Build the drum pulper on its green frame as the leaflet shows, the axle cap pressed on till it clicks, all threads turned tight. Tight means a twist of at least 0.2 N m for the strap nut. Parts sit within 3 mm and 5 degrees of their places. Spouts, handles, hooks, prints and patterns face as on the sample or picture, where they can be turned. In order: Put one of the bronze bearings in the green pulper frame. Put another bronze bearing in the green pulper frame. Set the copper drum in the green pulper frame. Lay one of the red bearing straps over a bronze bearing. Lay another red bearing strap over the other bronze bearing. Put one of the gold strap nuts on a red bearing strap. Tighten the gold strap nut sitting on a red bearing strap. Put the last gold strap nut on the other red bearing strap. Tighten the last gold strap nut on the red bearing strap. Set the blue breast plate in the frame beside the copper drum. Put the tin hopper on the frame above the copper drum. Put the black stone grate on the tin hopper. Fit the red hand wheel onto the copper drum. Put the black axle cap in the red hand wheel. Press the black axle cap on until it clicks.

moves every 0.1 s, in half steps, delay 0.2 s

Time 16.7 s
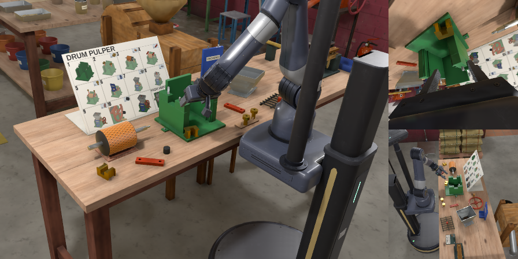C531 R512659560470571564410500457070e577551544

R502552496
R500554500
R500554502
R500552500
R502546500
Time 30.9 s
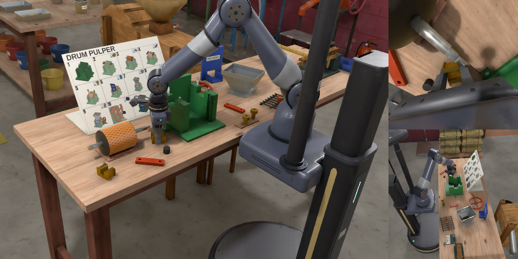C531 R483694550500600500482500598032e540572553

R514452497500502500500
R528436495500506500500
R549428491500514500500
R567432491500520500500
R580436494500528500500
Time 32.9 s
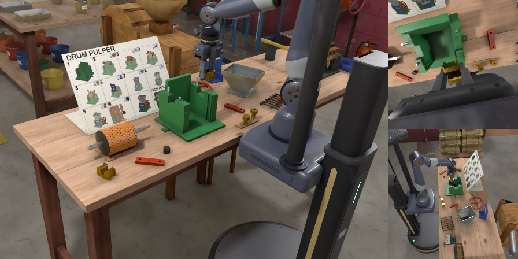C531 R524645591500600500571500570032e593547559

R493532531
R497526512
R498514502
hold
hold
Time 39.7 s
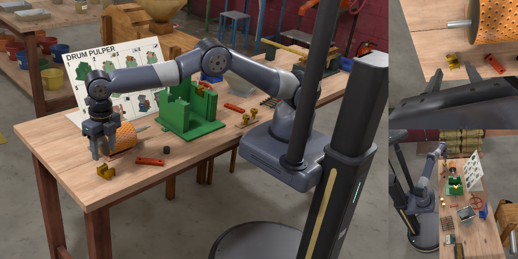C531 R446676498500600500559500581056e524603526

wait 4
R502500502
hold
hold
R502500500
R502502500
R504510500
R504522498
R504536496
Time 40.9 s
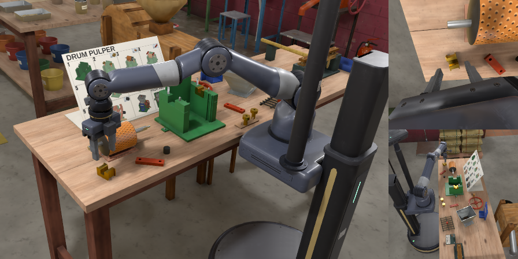C531 R446676498500600500559500581056e524602526

R503546494
R504548496
R502544500498498502500
R502542500
R502536502500500500500
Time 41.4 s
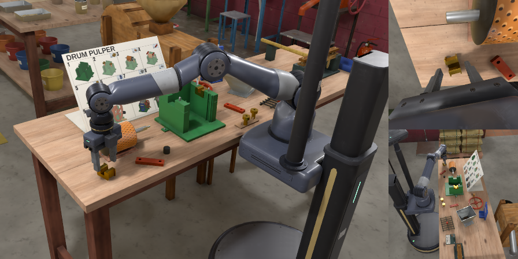C531 R446687497500600500559500581056e523606525

R502528500
R500516500
R500508500
hold
hold
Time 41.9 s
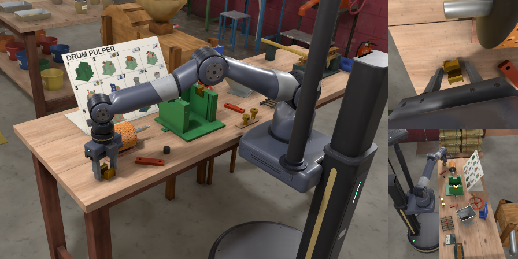C531 R446694496500600500558500581056e522609525

R502500502500500500460
R502500502500500500460
R502500502500500500460
R502500502500500500460
R502500500500500500464
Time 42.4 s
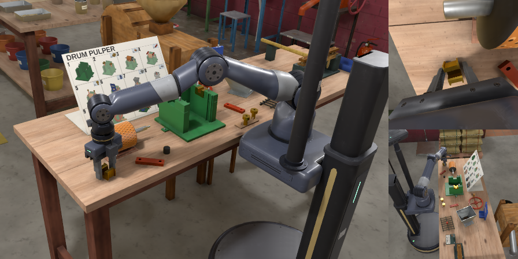C531 R446694497500600500558500581041e522609525

hold
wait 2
R500488502
R502474502
R511450507
R525432512
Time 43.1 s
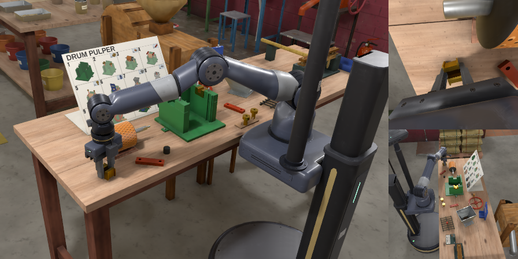C531 R447693497500600500558500581032e522609525

R543424524500502500500
R558428536500504500500
R567434547500506500500
R570440551500506500500
R566446558500508500500
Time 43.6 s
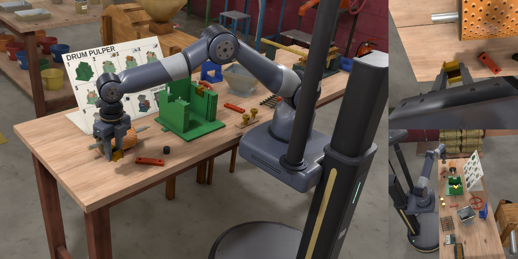C531 R455677501499600500559500580032e530590529

R565450562500508498500
R563452570500508498500
R559456570500506500500
R554458575500506500500
R552460581500508498500
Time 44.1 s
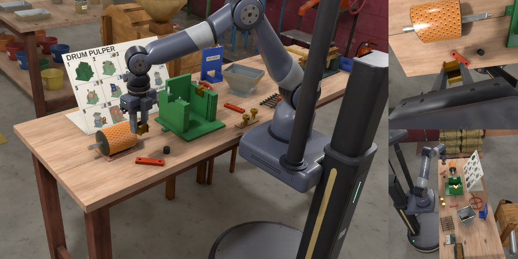C531 R474661520499600500565501576032e550565541

R549462584500508498500
R545464586502506500500
R541466590502506500500
R535472591500508500500
R532476593500508500500
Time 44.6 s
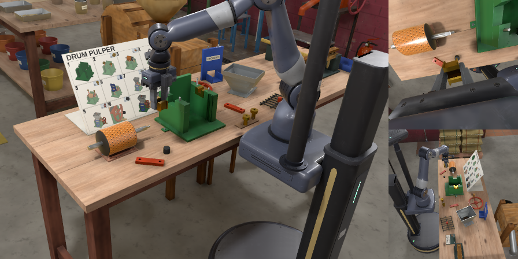C531 R486650542499600500570501571032e564555552

R528478598500508500500
R524488596
R519500593502504498500
R513518573
R507530552
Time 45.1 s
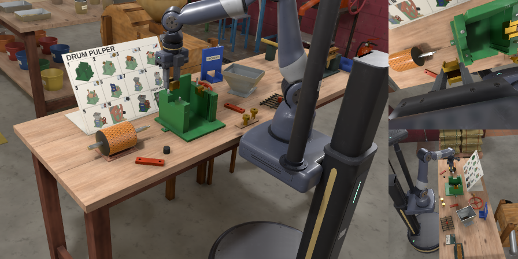C531 R494645568499600499574501567032e571552560

R505532528
R503524510
R500514502
hold
hold
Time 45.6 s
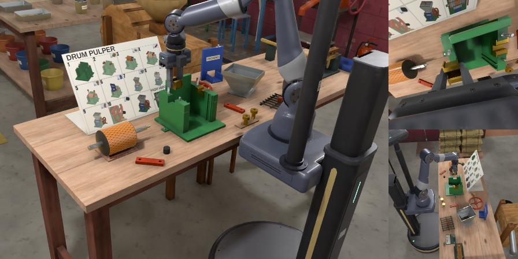C531 R495651577500600500575500566032e569553562

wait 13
R500508498
R500514498498502502500
R500522498
R500528498
R500532498
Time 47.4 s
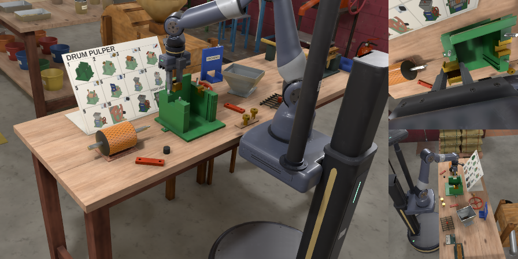C531 R495653577500600500575500566032e568554562

R502530500
R500524502
R500520502
R500518500
R502526500
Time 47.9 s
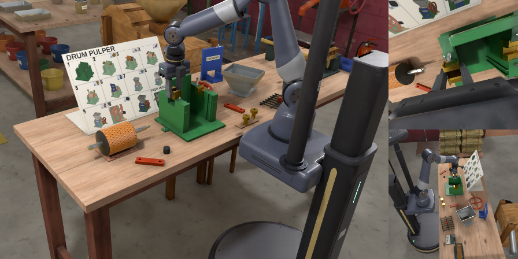C531 R494661577499600500575501566032e564556563

R502534500
R502542500
R502550500
R502556500
R498502502500500500500
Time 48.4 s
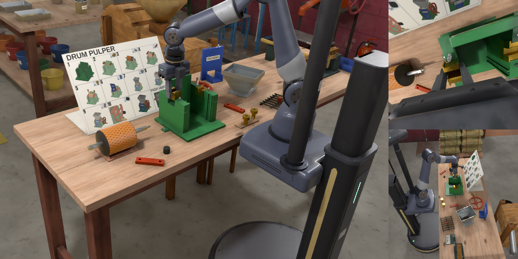C531 R494661577499600501575500566032e563556563

hold
hold
hold
hold
R500500500
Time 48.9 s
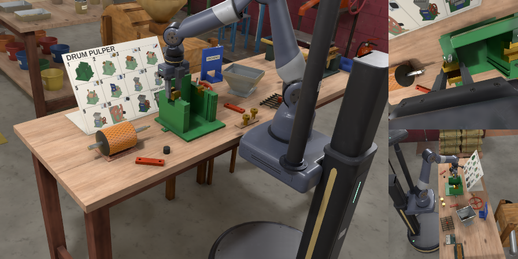C531 R494661577499600501576500566032e564556563

R502498500
R504496500
R504496500498498500500
R504496500
R504498500498500500500
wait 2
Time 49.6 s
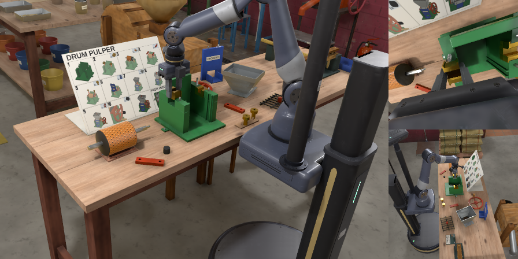C531 R495661577500600500575500566032e564556563

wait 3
R500504502
R500508502500500502500
R500512502
R502512500
R502510500
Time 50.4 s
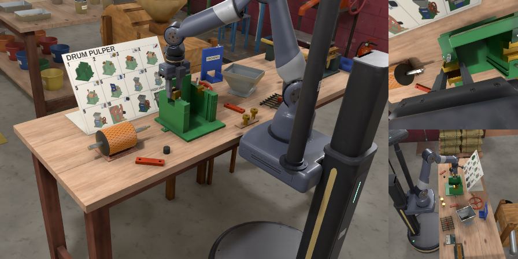C531 R495662577499600500575501566032e564556563

hold
R500502500
hold
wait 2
R502504500
R502508500
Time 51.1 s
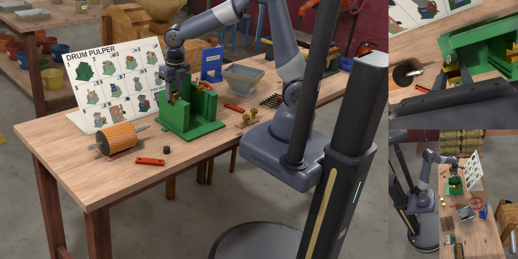C531 R495663577499600500575501566032e563556563

R502512500
R500516500
R500520500
R500518500
R500514500
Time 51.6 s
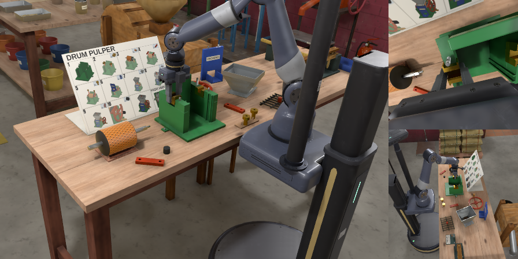C531 R495667577499600500575501566032e561557564

R500508500
R500504500
hold
hold
R500504500500500500516
hold
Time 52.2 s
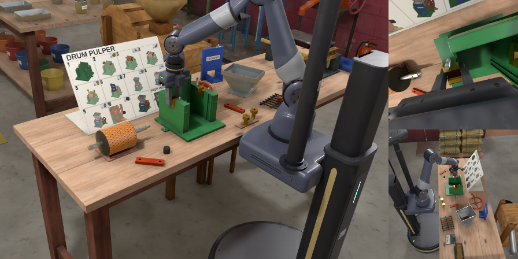C531 R495669577499600500575501566032e560558564

hold
hold
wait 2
R502488500
R502474500500500500540
R502460500500500500540
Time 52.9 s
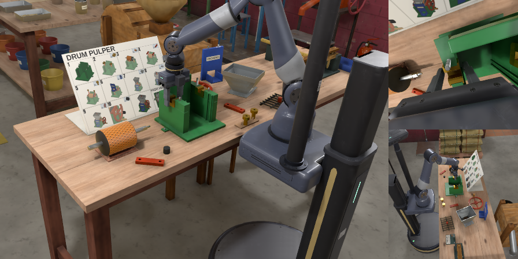C531 R494669577499600500575501566048e561557564

R500448496502498500540
R492440479504488502540
R480440460507476505540
R471456449511464507535
R464472439515452507500
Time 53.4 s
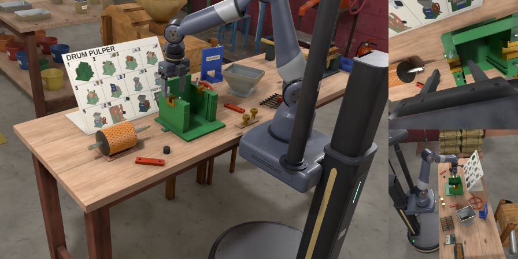C531 R494657575498600501572501569075e566555562

R463486437517448506500
R463492437517448506500
R464496439519448504500
R461500438520448502500
R459502436522446502500
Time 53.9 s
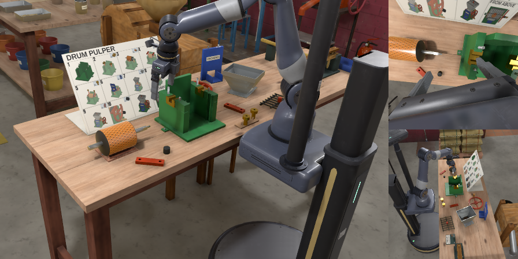C531 R484649559489599512537493593110e567554554

R462504440522448502500
R462504440522450500500
R460506438524450498500
R458512440526450497500
R458516442526450495500
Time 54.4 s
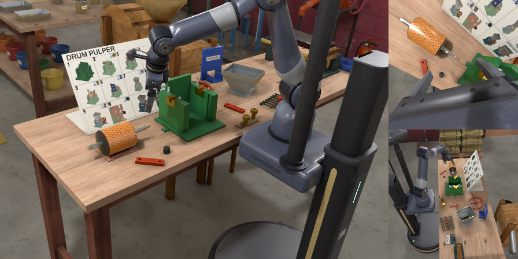C531 R473649540478594526485471594110e559559543

R454524442525452493500
R450532447526458495500
R454542464520470496500
R464548486512482497500
R476540500504490500500
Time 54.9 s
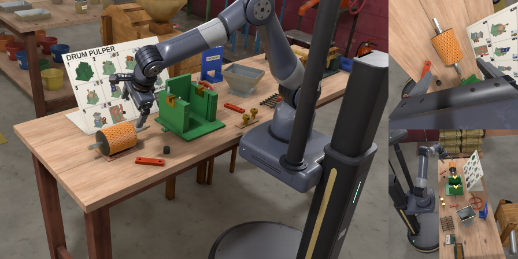C531 R460655524469588536447452570110e548569532

R488526505
R497514506
R500506504
hold
hold
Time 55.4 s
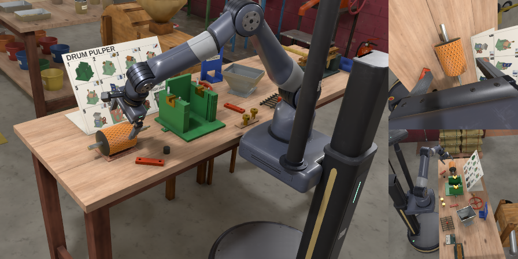C531 R456663524467587537442450565110e544572531

hold
R498508504
R497516506
R493528509502502500500
R491538511
R487540513
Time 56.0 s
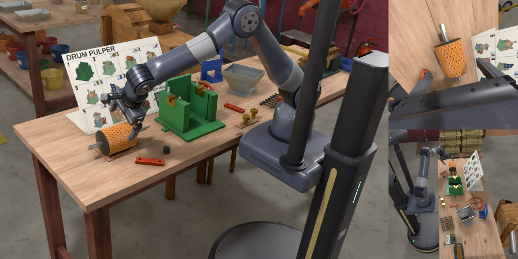C531 R455665525467587537443450565110e543573531

R487538515
R489534515
R491534513
R489532515
R489532515
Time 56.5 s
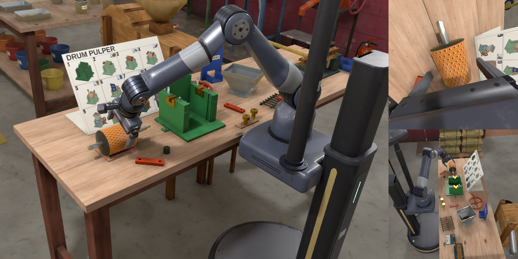C531 R452675529468587538443450565110e538578531

R491528513500500500500
R493526511
R495520509
R497512506
R498506504
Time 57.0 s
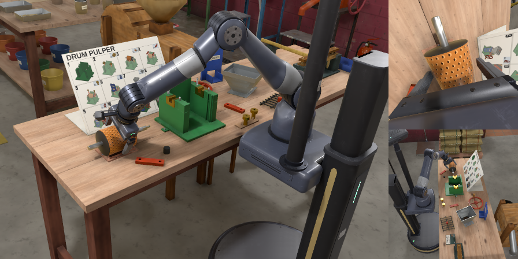C531 R449683532468587538443450565110e533584532

hold
hold
R502500500500500500460
R502500500500500500460
R502502502500500500460
R502502502500500500460
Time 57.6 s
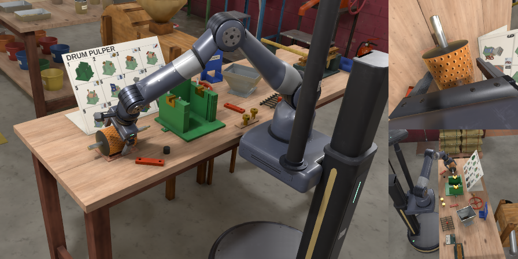C531 R448684532468587538443450565101e533584532

R500502502500500500460
R500502502500500500490
R500502502500500500490
R502502502500500500490
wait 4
R500488502
R502472502
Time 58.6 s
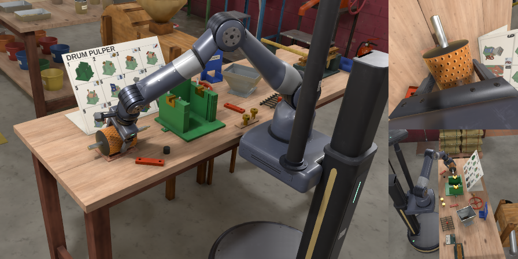C531 R448684532468587538443450565089e533584532

R504448500
R512428501
R529414507
R548408513
R560410520
